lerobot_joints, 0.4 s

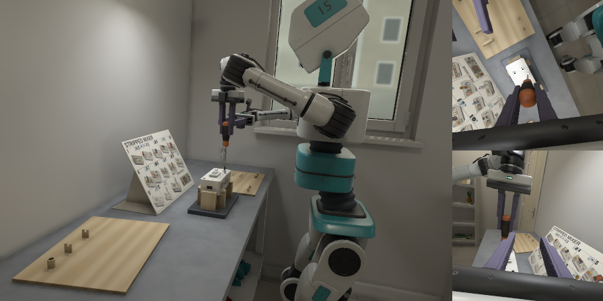R joints 29 83 -38 105 -7 54 -96, 453 -226 329, 30 95 -6, 95 -30 1, 55. L joints 113 -2 -91 73 -66 94 -35, 422 -77 310, -2 -1 -100, -94 35 2, 29. Torso joints 374. Base. Camera 167 1175 486, 19 -96 -20, -98 -21 6
{"right_j1.pos": 28.9, "right_j2.pos": 83.4, "right_j3.pos": -37.8, "right_j4.pos": 104.6, "right_j5.pos": -6.9, "right_j6.pos": 53.5, "right_j7.pos": -96.4, "right_grip.pos": 43, "left_j1.pos": 112.7, "left_j2.pos": -2.0, "left_j3.pos": -91.2, "left_j4.pos": 73.0, "left_j5.pos": -66.4, "left_j6.pos": 94.4, "left_j7.pos": -34.9, "left_grip.pos": 22, "t1.pos": 373.5, "forward.pos": 0.0, "left.pos": 0.0, "turn_left.pos": 0.0}

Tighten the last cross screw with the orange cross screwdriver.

{"right_j1.pos": 28.9, "right_j2.pos": 83.4, "right_j3.pos": -37.8, "right_j4.pos": 104.6, "right_j5.pos": -6.8, "right_j6.pos": 53.5, "right_j7.pos": -96.6, "right_grip.pos": 43, "left_j1.pos": 117.1, "left_j2.pos": -0.6, "left_j3.pos": -96.4, "left_j4.pos": 75.8, "left_j5.pos": -61.7, "left_j6.pos": 89.1, "left_j7.pos": 17.7, "left_grip.pos": 0, "t1.pos": 373.9, "forward.pos": 0.0, "left.pos": 0.0, "turn_left.pos": 0.0}
